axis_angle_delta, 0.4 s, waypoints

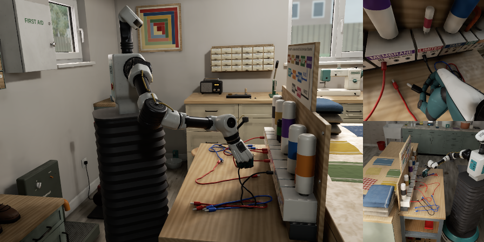R 384 -509 92, 18 46 -87, 34 -86 -38, 0, tips 18 37 106, 19 52 108, 6 45 63, -10 43 56, -22 42 51. Base. Camera -276 -1624 593, 31 92 -22, 94 -33 -4

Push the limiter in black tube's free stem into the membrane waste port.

position: 3.2 -0.7 -1.0; rotation: -0.40 -0.05 -0.92 28.9; gripper: 0.0; thumb: 0.3 2.5 -1.9; index: 0.6 -2.4 -2.1; middle: 0.0 0.0 0.0; ring: 0.0 0.0 0.0; little: 0.0 0.0 0.0
base: 0.0 0.0 0.0
